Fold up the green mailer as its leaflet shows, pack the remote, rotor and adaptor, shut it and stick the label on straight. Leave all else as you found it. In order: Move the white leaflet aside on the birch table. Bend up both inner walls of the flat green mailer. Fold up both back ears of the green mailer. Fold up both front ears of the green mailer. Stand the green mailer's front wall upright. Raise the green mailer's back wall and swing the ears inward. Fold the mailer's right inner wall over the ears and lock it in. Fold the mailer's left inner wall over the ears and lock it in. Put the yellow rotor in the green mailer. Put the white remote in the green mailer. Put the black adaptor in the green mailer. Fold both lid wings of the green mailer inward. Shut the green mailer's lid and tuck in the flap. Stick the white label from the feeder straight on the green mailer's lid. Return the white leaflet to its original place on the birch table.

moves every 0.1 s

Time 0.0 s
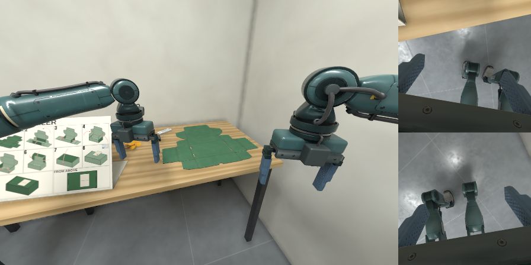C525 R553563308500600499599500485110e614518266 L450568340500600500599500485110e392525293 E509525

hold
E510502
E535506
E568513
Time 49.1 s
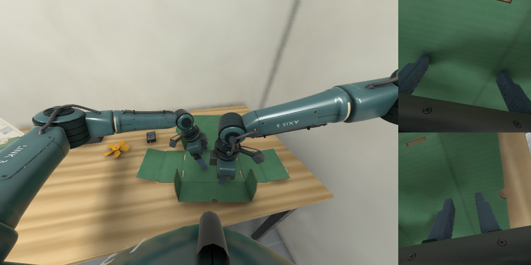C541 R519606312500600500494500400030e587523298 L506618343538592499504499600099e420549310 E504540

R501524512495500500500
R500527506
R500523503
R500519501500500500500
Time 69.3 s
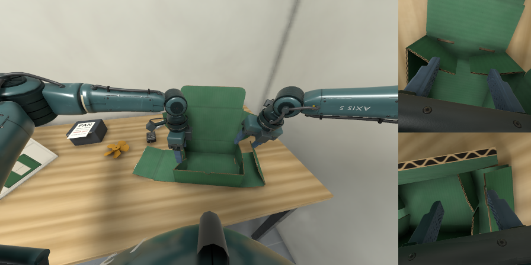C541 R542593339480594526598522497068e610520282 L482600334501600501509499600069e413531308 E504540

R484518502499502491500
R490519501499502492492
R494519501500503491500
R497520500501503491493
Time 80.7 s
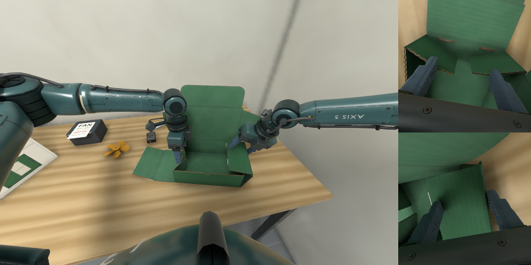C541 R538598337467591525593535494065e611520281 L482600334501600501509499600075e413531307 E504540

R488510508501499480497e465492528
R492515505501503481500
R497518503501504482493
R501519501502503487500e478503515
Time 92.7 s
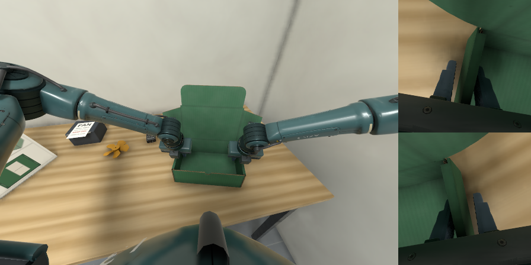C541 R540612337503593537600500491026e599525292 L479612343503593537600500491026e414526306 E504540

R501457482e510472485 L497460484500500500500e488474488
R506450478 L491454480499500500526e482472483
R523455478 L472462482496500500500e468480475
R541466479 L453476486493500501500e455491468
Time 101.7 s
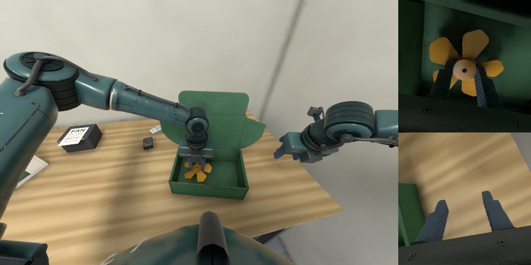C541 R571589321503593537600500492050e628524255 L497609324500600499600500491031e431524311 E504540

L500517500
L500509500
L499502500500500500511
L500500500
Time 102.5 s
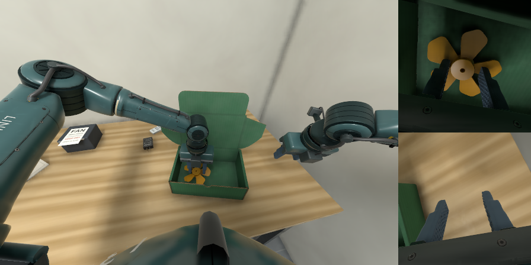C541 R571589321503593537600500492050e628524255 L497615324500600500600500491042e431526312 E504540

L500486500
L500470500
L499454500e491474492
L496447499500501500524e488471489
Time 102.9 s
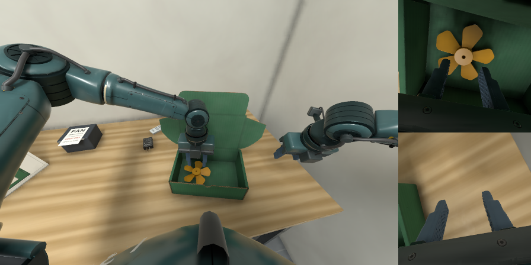C541 R571589321503593537600500492050e628524255 L497600324500600500600500491042e429520310 E504540

L480456499501503499500e472478486
L460472498503506498500e454486481
L446487498504508498500e446495477
L441497497504508499500e441502472
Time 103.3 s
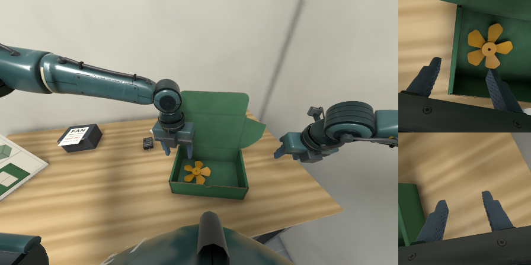C541 R571589321503593537600500492050e628524255 L479589323503600505598498482066e412513301 E504540

L440501497504509499500e441508467
L440501498504509498500e442513461
L440500503504509498500e447517457
L443500510505510498500e457520458
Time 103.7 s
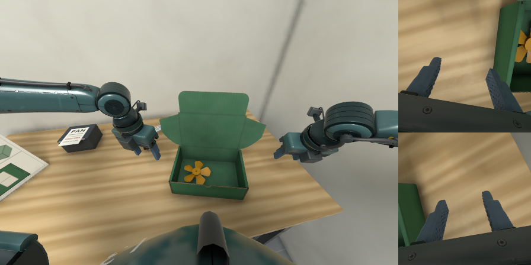C541 R571589321503593537600500492050e628524255 L453590323508599511595496468066e387519285 E504540

L458501529505511498500e475517475
L474501548505511498500e495508497
L485500558505510499500e508503513
L492500561505509498500e516502522
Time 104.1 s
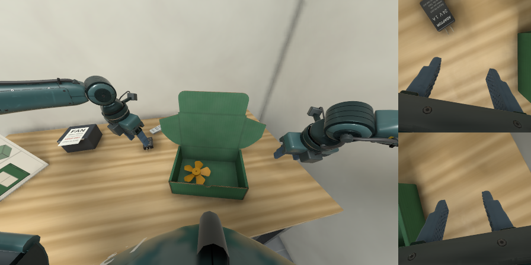C541 R571589321503593537600500492050e628524255 L442590343513598517588496453066e382524280 E504540

L495500563505509498500e520501525
L496500562505509498500e523504527
L497500562506509498500e526508529
L497504561506510497500e529512530
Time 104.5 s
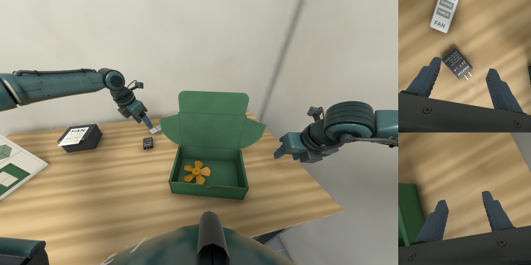C541 R571589321503593537600500492050e628524255 L439590370519596522581498441066e391526292 E504540

L498517556506510497500
L499529547506509498500
L499531535504507498500
L500524523503504499500
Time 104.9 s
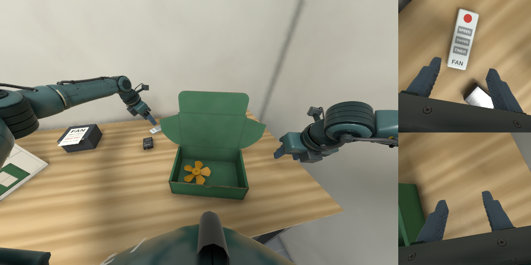C541 R571589321503593537600500492050e628524255 L437601388524594524573499432066e403536302 E504540

L501513511502502499500
L502504503
hold
hold
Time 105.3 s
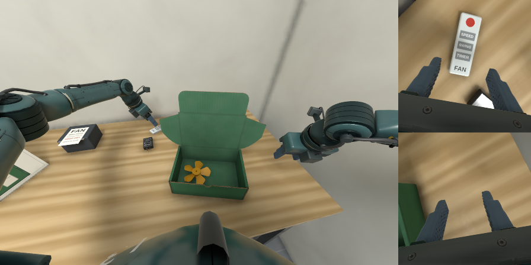C541 R571589321503593537600500492050e628524255 L438603390525593526572499431066e405539304 E504540

hold
hold
hold
L501500500
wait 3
L506506506
L511513511
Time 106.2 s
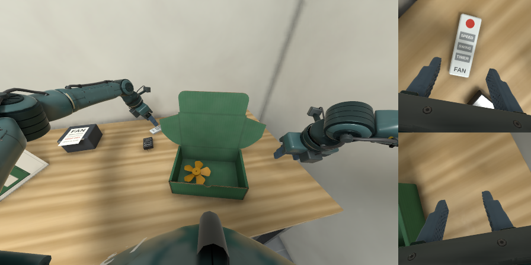C541 R571589321503593537600500492050e628524256 L439604391525593526572500431066e407539305 E504540

L514519514500501500500
L514520514
L510518510
L505516505
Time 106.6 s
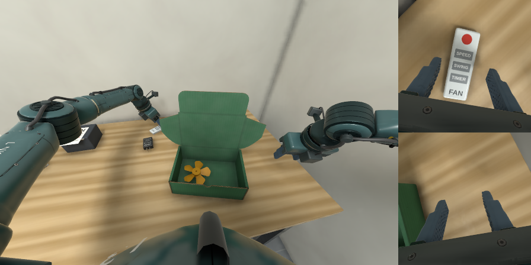C541 R571589321503593537600500492050e628524255 L444612396525593525571499430066e418546309 E504540

L501515502
L500514501
L500508500
L499503500500500500460
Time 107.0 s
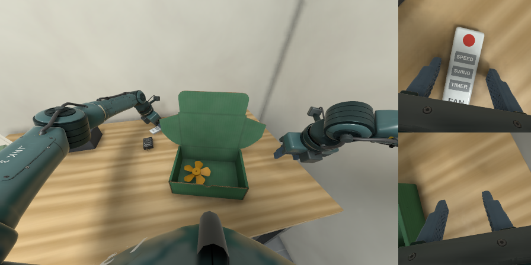C541 R571589321503593537600500492050e628524255 L445617396525593525571500430066e420550310 E504540

L499499500500500500460
L500499500500500500460
L500500500500500500460
L500500500500500500460
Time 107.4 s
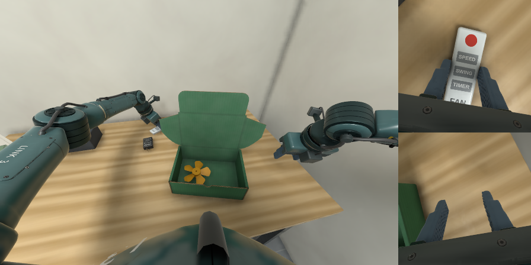C541 R571589321503593537600500492050e628524255 L444617396525593525571500430040e420550310 E504540

L500500500500500500490
L500500500500500500490
L500500500500500500490
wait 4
L500485500
L500469500e492479499
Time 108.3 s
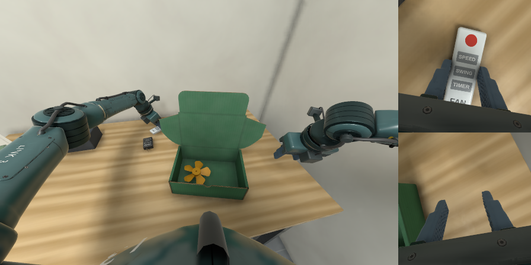C541 R571589321503593537600500492050e628524255 L445615396525593525571500430039e419548310 E504540

L500452498e488470497
L500446494e484467493
L498455482500498501500
L497470469499496501500
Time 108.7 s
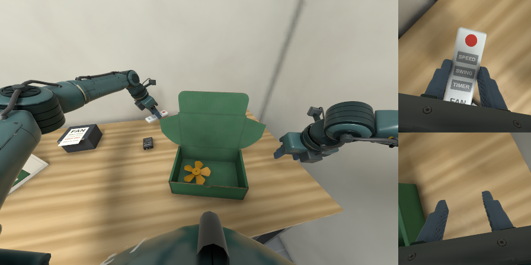C541 R571589321503593537600500492050e628524255 L444596395525593526572500430039e411534307 E504540

L496481459499495500500
L495491449499494500500e457481469
L495498442498493500500e459484465
L495500439498492500500
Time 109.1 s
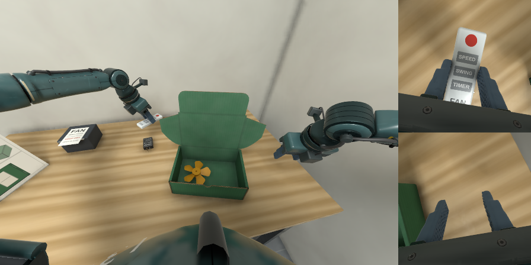C541 R571589321503593537600500492050e628524255 L443589372522594527578500438039e392526293 E504540

L494501438498492501500
L494501438498492501500
L494501437498492501500
L495501437498492501500e475505462
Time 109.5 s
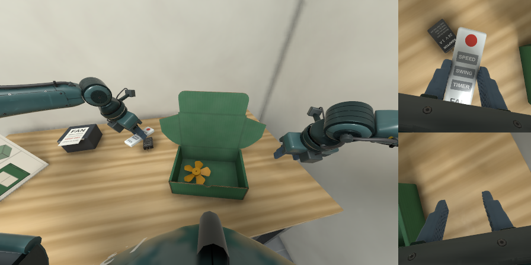C541 R571589321503593537600500492050e628524255 L440589344517594528585500448039e378526276 E504540

L502501441498492501500e482505470
L519501450498491501500e495500491
L537501463498490501500e510488516
L552501481498491501500e531477542
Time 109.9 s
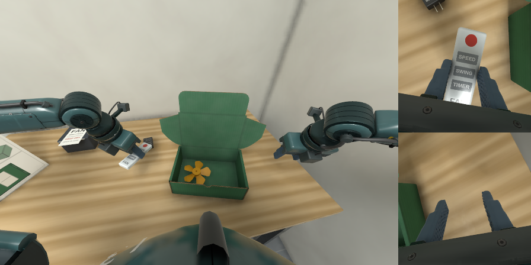C541 R571589321503593537600500492050e628524256 L446589324514595528591499458039e376525272 E504540

L559500495498492500500e546474553
L562500500499492500500e556476553
L562500500499492500500e560483547
L563500500499492499500e564488540
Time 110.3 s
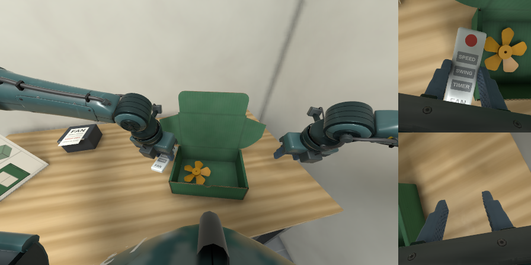C541 R571589321503593537600500492050e628524256 L475590321508596527596500471039e399515295 E504540

L563500500499492499500e565490532
L562499500499493500500e566494525
L562499500499493500500e565498519
L561500500499492500500e563501513
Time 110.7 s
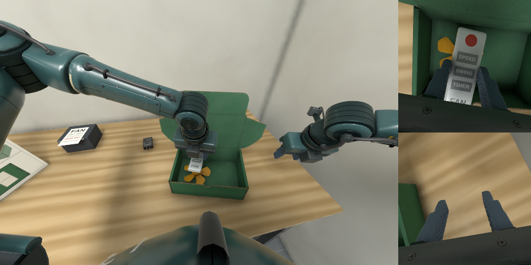C541 R571589321503593537600500492050e628524255 L502589321504596526598500483039e428512307 E504540

L555500500499493500500e557503507
L543500500500495499500
L528499500500497499500
L512499500
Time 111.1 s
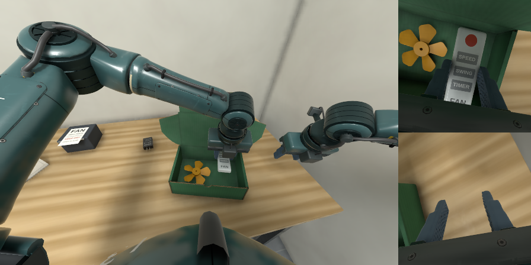C541 R571589321503593537600500492050e628524255 L521589321502597526600500491039e448514309 E504540

hold
hold
hold
L500500500
L500501500
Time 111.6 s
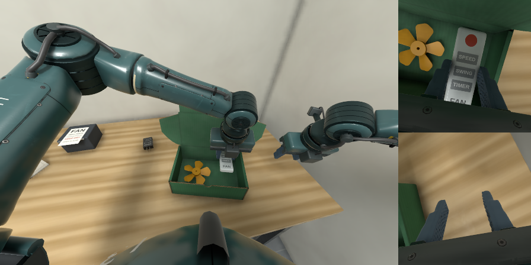C541 R571589321503593537600500492050e628524255 L522589321503597526600500491039e449514309 E504540

L500510500
L500523500
L500537501
L500546500e511521505
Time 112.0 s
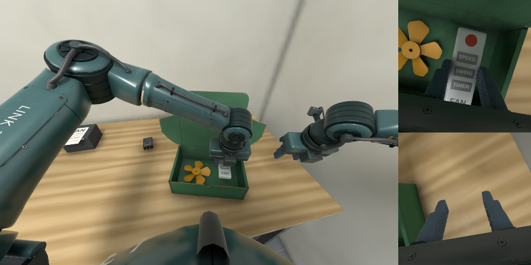C541 R571589321503593537600500492050e628524255 L522602321502597525600500491039e450519310 E504540

L500542500
L500532500
L500523500
L500517500
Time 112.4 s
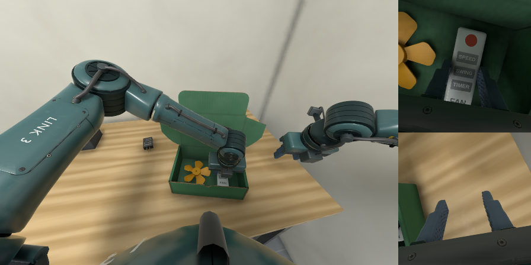C541 R571589321503593537600500492050e628524255 L522614321503597525600500491039e454527312 E504540

L500510500
L499506499499500501512
hold
hold
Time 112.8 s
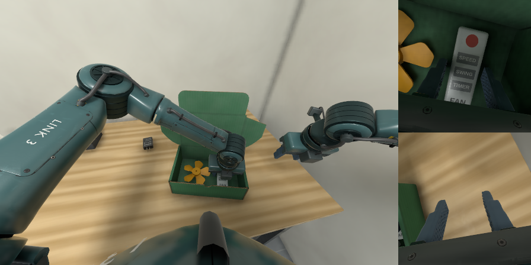C541 R571589321503593537600500492050e628524255 L522617321502597526600500491051e454528312 E504540

hold
L500499500500500500500
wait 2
L500486500
L500471500
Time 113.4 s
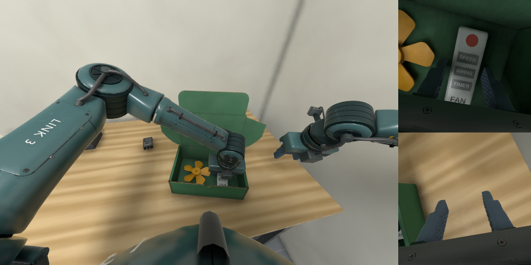C541 R571589321503593537600500492050e628524255 L522614321502597526600500491051e454527312 E504540

L500456500e491473495
L497449499500500500519e489469493
L485453499499498500500e477473494
L470464500498497500500e464480495
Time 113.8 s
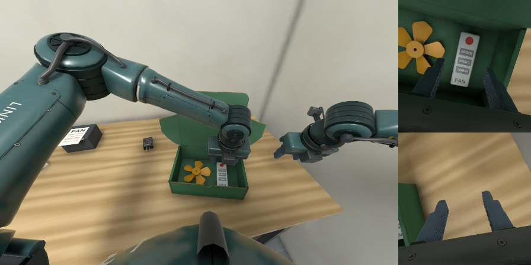C541 R571589321503593537600500492050e628524256 L519595321502597526600500492062e447516309 E504540

L455481501497496500500e453488495
L445494500496495500500e446495493
L441500500496494500500e443498489
L441501500496494500500
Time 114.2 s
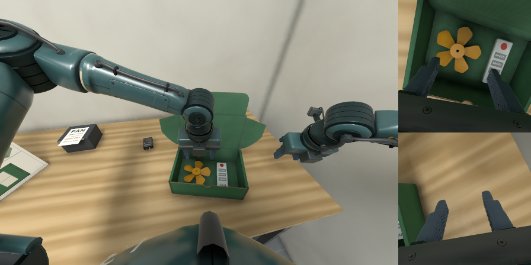C541 R571589321503593537600500492050e628524255 L500589321501598521600499498070e425512306 E504540

L440501500496494500500
L440500500496495500500
L440500500496495500500e447507471
L441501500496494500500e451508467
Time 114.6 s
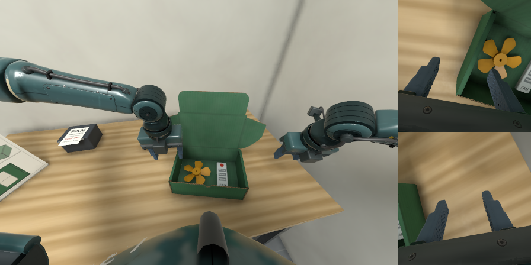C541 R571589321503593537600500492050e628524255 L471589321501599515600498507070e400515295 E504540

L442501504496494500500e457513467
L445500512496494500500e465514470
L456500528496493500500
L470500543495493500500
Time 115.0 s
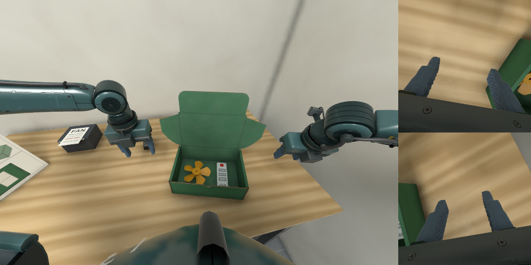C541 R571589321503593537600500492050e628524256 L448590327501600509598498517070e385521283 E504540

L482502552495494501500
L489505555496495500500
L492517550497495500500e525506526
L494528543498494500500e525510525
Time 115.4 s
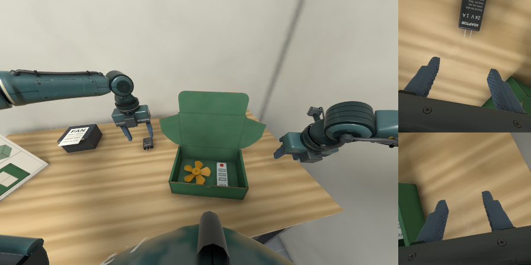C541 R571589321503593537600500492050e628524255 L441591347500600503597499525070e393523292 E504540

L496529531498495500500
L498523520
L500513510500499500500
hold
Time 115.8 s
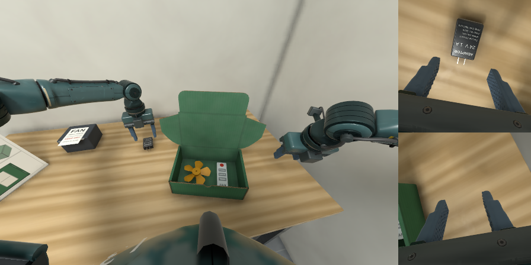C541 R571589321503593537600500492050e628524255 L439603359500600499595500530070e399528299 E504540

hold
L501500500
L500502502
L497512508
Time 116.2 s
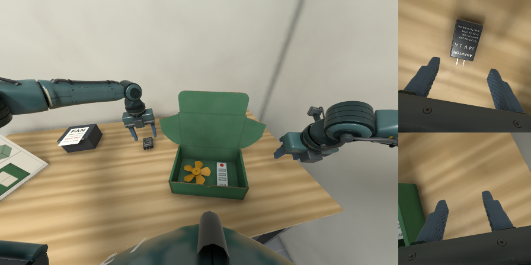C541 R571589321503593537600500492050e628524255 L439603359500600500595500530070e399528299 E504540

L495522513
L495525513
L496523509
L498520505
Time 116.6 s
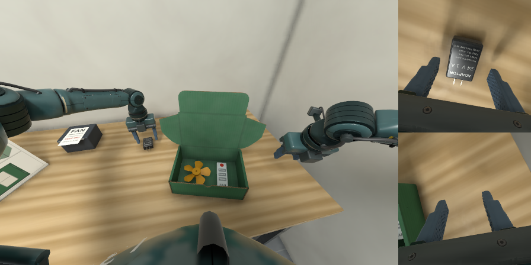C541 R571589321503593537600500492050e628524255 L437613364500600499595500530070e402534302 E504540

L499518502
L500511500
L500504500500500500460
L500500500500500500460
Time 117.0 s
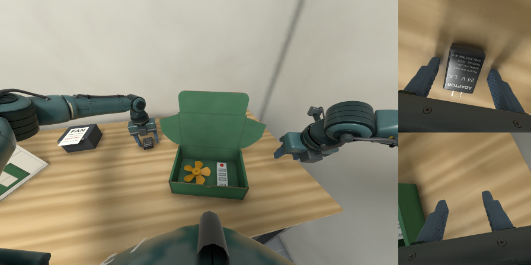C541 R571589321503593537600500492050e628524255 L437618364500600500595500530070e403537303 E504540

L500500500500500500460
L500500500500500500460
L500500500500500500460
L500500500500500500460
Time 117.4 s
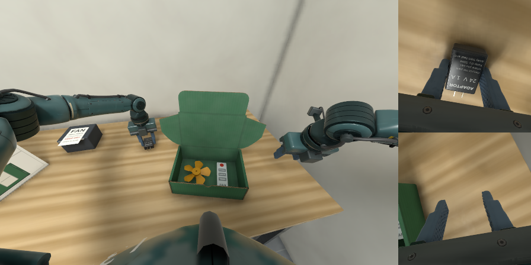C541 R571589321503593537600500492050e628524255 L437618364500600500595500530043e403537303 E504540

L500500500500500500490
L500500500500500500490
L500500500500500500490
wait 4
L500486500e499489498
L500471499
L501456499
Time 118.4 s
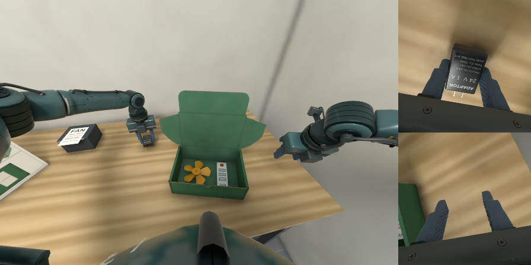C541 R571589321503593537600500492050e628524255 L437612364500600500595500530043e402533302 E504540

L501449496
L503450483500502500500e487474486
L506460468500504500500
L509477455500504500500
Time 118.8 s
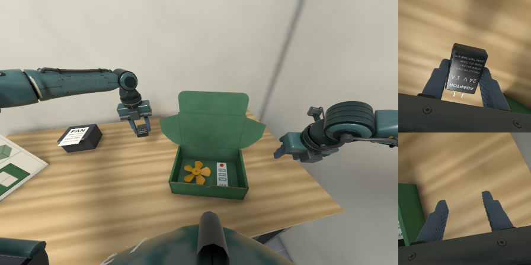C541 R571589321503593537600500492050e628524255 L439592357500600500596500527043e397523296 E504540

L510492446499505500500
L511499443499506500500e478495477
L514500443499506500500e482496480
L523501448499506500500e492496490
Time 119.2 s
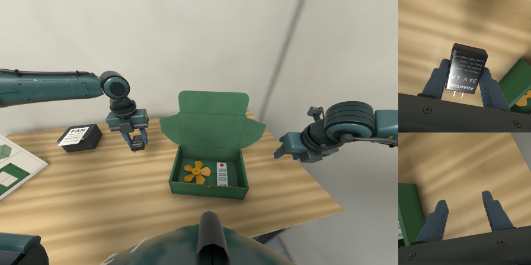C541 R571589321503593537600500492050e628524255 L444589333500600500598500520043e387521286 E504540

L534501457500506500500
L547501473500506500500
L555500489499506500500
L559501497499506500500e547489533
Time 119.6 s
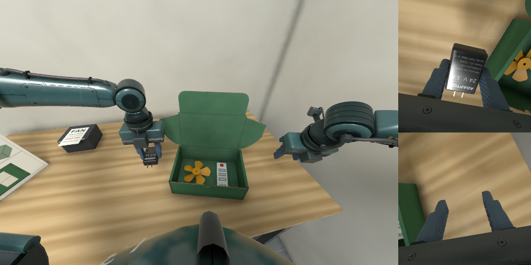C541 R571589321503593537600500492050e628524256 L463589321499600500599501511043e395518293 E504540

L560501500500506499500e550491530
L559500500500505499500e551495526
L559500500500505499500e553498523
L559500500500506499500e554500519
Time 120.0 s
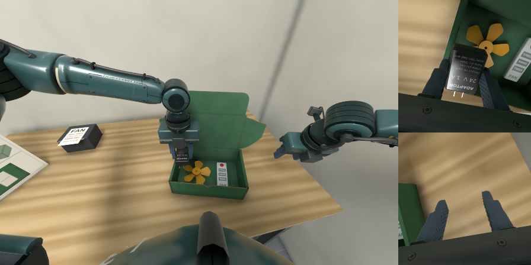C541 R571589321503593537600500492050e628524255 L489589321500600500600500502043e418515305 E504540

L559499501500506499500e554501514
L558500501500505500500
L553500500500505500500
L543500500501504499500
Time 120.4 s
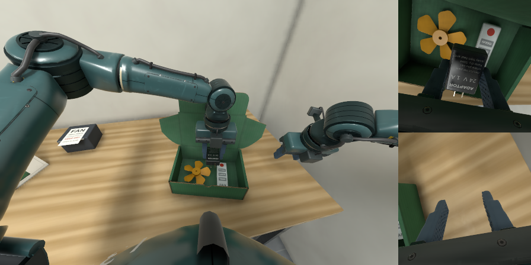C541 R571589321503593537600500492050e628524255 L513589321499600499600501494043e442517310 E504540

L530500500501503499500
L515499501
L505499500
L500500500
